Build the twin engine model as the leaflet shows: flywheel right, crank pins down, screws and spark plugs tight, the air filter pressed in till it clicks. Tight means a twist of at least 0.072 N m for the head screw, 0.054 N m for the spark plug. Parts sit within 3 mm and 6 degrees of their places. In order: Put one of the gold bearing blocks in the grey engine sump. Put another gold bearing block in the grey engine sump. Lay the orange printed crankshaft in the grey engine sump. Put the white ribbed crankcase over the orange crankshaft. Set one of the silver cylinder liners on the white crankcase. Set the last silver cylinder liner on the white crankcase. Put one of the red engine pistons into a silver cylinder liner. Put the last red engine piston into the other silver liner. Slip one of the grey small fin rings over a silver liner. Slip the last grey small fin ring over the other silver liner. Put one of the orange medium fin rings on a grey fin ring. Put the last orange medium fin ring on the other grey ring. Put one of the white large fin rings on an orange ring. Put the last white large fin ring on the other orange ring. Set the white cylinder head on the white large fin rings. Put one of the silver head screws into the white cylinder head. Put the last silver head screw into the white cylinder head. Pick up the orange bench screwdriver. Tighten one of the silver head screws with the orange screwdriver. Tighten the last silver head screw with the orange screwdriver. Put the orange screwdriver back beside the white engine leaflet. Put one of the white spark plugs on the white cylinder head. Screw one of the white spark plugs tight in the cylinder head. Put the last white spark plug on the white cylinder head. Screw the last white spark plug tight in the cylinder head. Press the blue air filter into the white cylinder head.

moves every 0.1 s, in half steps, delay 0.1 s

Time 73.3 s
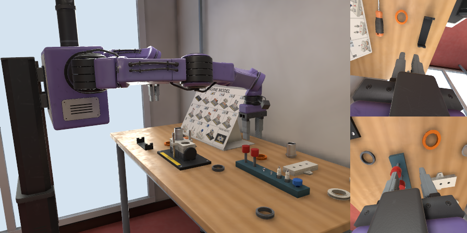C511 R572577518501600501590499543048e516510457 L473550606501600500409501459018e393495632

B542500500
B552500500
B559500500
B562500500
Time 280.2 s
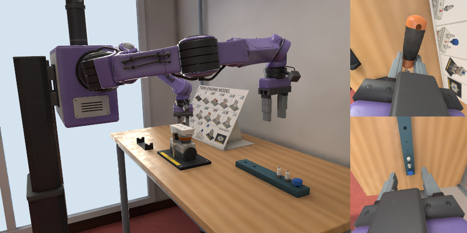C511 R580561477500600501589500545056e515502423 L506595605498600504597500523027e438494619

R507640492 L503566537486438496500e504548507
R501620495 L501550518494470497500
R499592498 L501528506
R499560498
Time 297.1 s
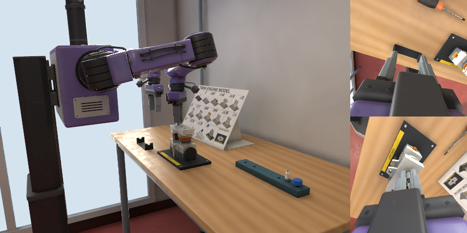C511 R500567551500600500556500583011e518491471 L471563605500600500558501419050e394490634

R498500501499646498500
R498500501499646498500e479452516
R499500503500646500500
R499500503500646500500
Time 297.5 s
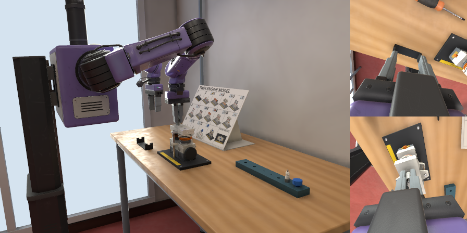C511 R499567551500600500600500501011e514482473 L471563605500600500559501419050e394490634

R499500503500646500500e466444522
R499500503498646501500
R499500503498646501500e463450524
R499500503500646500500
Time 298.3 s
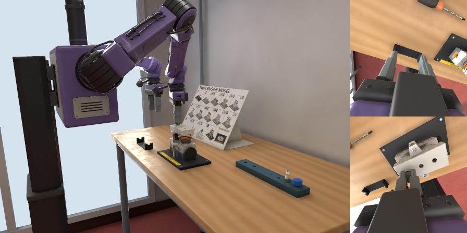C511 R499567551500600500487500401011e500464482 L471563605500600500559501419050e394490634

R500500500500646500500
R500500500499646498500e438466533
R500500500499638498500
R500500500499598498500
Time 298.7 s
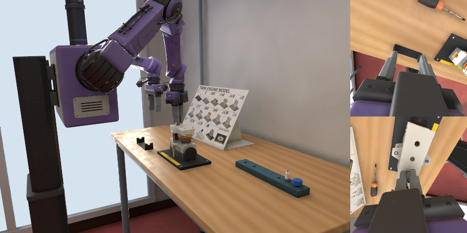C511 R499567551500600500423500436011e490458488 L471563605499600500559501419050e394490634

R500500500500552500500e467488519
R500500500500518500500
hold
hold
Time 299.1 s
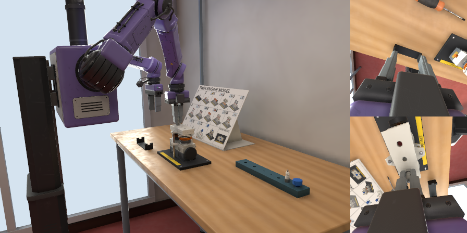C511 R500567551500600500406500465011e485456490 L471563605500600500559501419050e394490634

hold
R500500500500496500510
R499500498500484500500
R499500498500446500500
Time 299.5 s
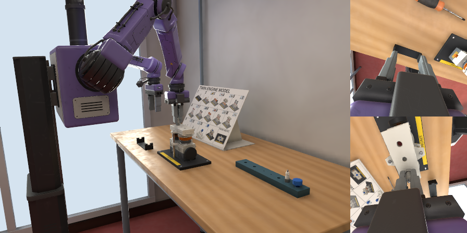C511 R499567551500600500407500463021e486457490 L471563605500600500559500419050e394490634

R499500498500402500500e546520476
R500500500500370500500
R502500499500358500500e566536467
R503500501500356500500
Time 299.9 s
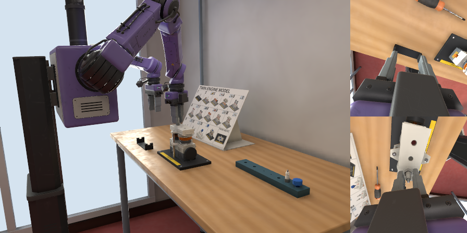C511 R499567551500600500458500409021e494460485 L471563605500600500559500419050e394490634

R500500500500354500500e562546467
R500500500500354500500
R500500500500354500500e556552470
R502500499500356500500
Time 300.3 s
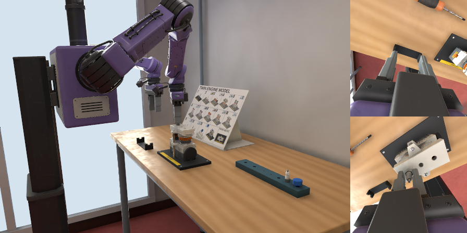C511 R499567551500600500531500405021e504468480 L471563605500600500559500419050e394490634

R502500499500356500500e548556475
R500500500500354500500
R500500500500354500500e538558478
R500500500500354500500
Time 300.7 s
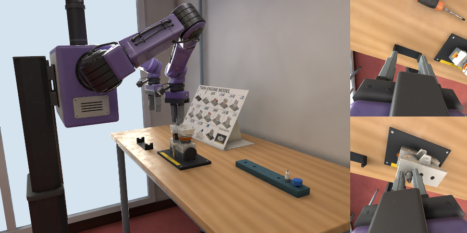C511 R499567551500600500596500471021e511477476 L471563605500600500559500419050e394490634

R500500500500354500500e529558483
R500500500500354500500
R502500499500354500500e524558486
R500500500500354500500
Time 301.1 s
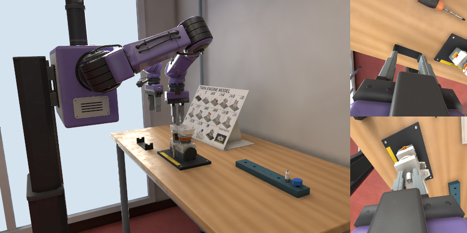C511 R499567551500600500590500544021e516486473 L471563605500600500559500419050e394490634

R500500500500354500500e519558489
R500502500500354500500
R500502500500354500500e513554490
R500500500500354500500
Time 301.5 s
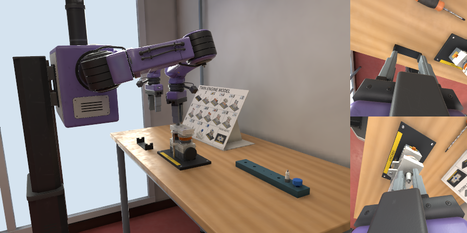C511 R499567551500600500515500599021e519495471 L471563605500600500559500419050e394490634

R500500500500354500500e509554495
R500500500500354500500
R501502497500354500500e506554494
R499502498500354500500 Le498506501
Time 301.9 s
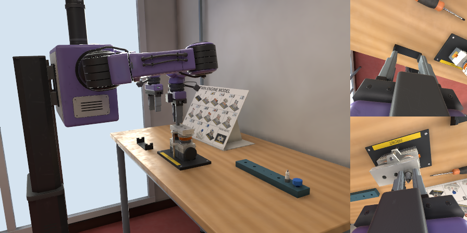C511 R499567551500600499444500583021e520504470 L471563605500600500559500419050e394489634

R499500498500354500500
R500500500500354500500e499550498
R500500500500354500500
R500500500501354502500e497546499
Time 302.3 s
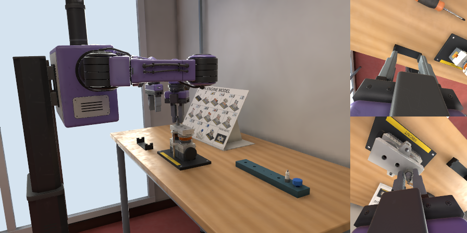C511 R499567551500600499401500512021e520512470 L471563605500600500559500419050e394490634

R500500500501362502500
R500500500500402500500e496536500
R500500500500448500500
hold
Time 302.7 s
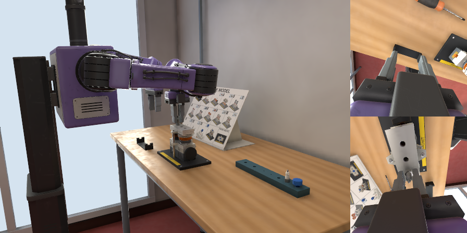C511 R499567551500600500413500451021e519518470 L471563605500600500559500419050e394490634

hold
hold
hold
R500500500500504500480
R500500500500514500500
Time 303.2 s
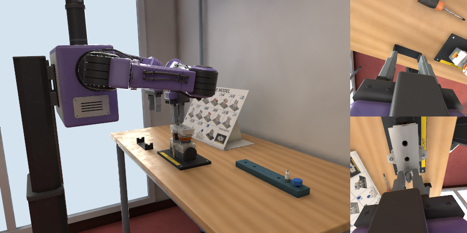C511 R499567551500600500413500450011e519518470 L471563605500600500559500419050e394490634

R500500500500556500500
R500500500500602500500e504466500
R500500500500636500500
R500500500499648498500e503456501
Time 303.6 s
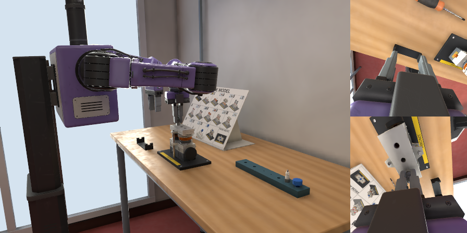C511 R499567551500600500400500505010e520514469 L471563605500600500558501419050e394490634

R500500500499652498500
R500500500499652498500e499452503
R500500500500652500500
R500500500500652500500e496448505
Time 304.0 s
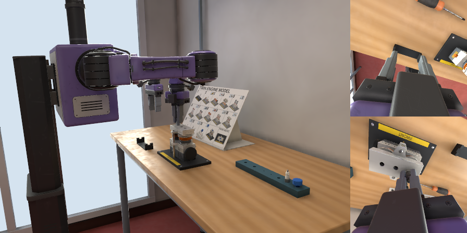C511 R500567551500600500433500574010e520505470 L471564605500600500559501419050e394490634

R498500501499652498500e494448506
R498500501499652498500
R498500501500652500500e491448508
R498500501500654500500e489448509
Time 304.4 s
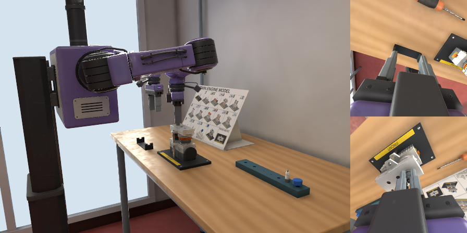C511 R500567551500600500515500599011e519496471 L471563605500600500558501419050e394490634

R498500501500654500500
R498500501500652500500e484446512
R498500501500652500500e481448515
R498500501500652500500
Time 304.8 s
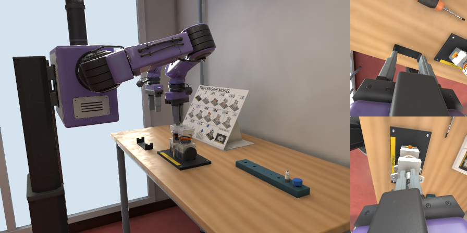C511 R500567551500600500586500550011e516487472 L471563605500600500559501419050e394490634

R498500501500652500500e475446517
R498500501500652500500
R498500501498652501500e468448521
R498500501500654500500
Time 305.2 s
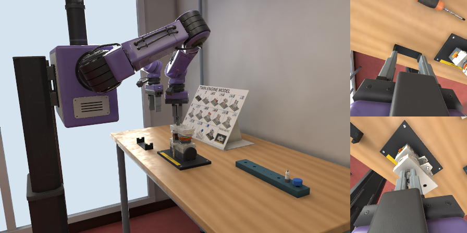C511 R499568551500600500593500464011e511478475 L471563605500600500559501419050e394490634

R498500501500654500500e461448525
R499500503500652500500
R498500501500652500500e454450529
R498500501500652500500
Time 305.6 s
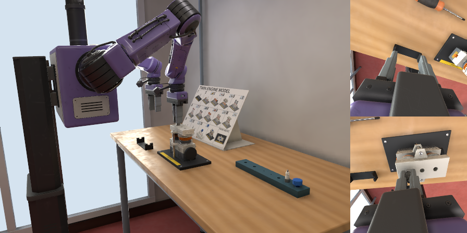C511 R499568551500600500531500405011e504468480 L471563605500600500559501419050e394490634

R498500501500652500500e443454533
R498500501500652500500
R498500501500652500500e438462536
R500500500499644498500
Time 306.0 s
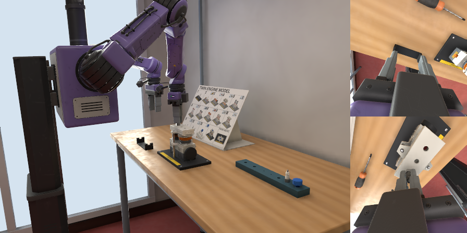C511 R499568551500600500436500423011e494461485 L471563605500600500559501419050e394490634

R500500500499604498500
hold
R500500500500520500500
hold
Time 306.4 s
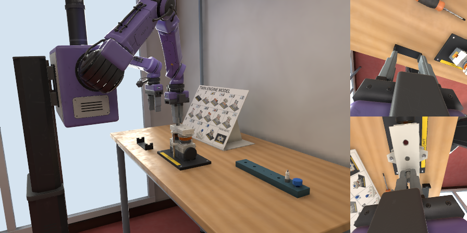C511 R499568551500600500414500449011e488457489 L471563605500600500559500419050e394490634

hold
hold
R499500498500500500514
hold
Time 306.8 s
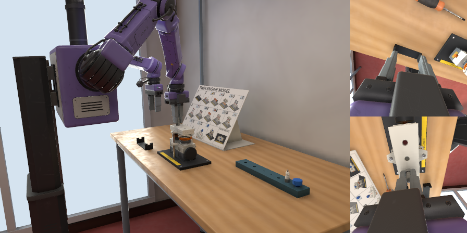C511 R499568551500600500414500449022e488458489 L471563605500600500559500419050e394490634

hold
hold
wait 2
R500488500
R500466500
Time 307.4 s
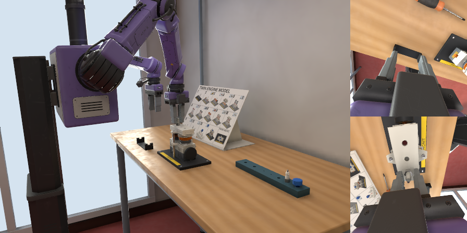C511 R499567551500600500414500449025e488457489 L471563605500600500559500419050e394490634

R512440489500490500500e505480460
R530422471500470500500e521478432
R556434445500442500500
R583468420498416501500
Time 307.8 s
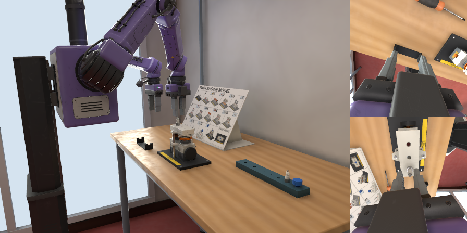C511 R503556547500600500422500437025e490454479 L471563606500600500559500419050e394490634

R603502402498398501500e582532390
R609522393498390501500e587552383
R611526392498386501500e580562378
R610528391500386500500e566570382
